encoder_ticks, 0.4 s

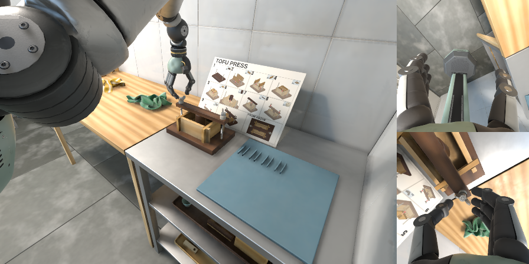R joints -46 139 21 83 -56 35 22, 576 -468 171, 1 0 -100, -19 98 0, 35, tips 0 -28 145, 23 25 147, 0 24 147, -23 25 147. L joints 118 8 -109 99 -71 25 -90, 485 -12 189, 0 0 -100, 0 -100 0, 126, tips 0 76 145, 23 -74 147, 0 -74 147, -23 -74 147. Torso joints 717. Base. Camera -195 -368 483, 81 -19 -55, -22 -98 0
1522,3628,2282,2987,1409,2450,2296,35,0,-28,145,23,25,147,0,24,147,-23,25,147,3387,2139,806,3173,1242,2329,1028,126,0,76,145,23,-74,147,0,-74,147,-23,-74,147,717,0,0,2048

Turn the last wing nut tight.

1522,3628,2282,2986,1409,2450,2296,18,0,-18,144,23,18,147,0,17,147,-23,18,147,3387,2139,805,3172,1242,2329,1028,126,0,76,145,23,-74,147,0,-74,147,-23,-74,147,717,0,0,2048
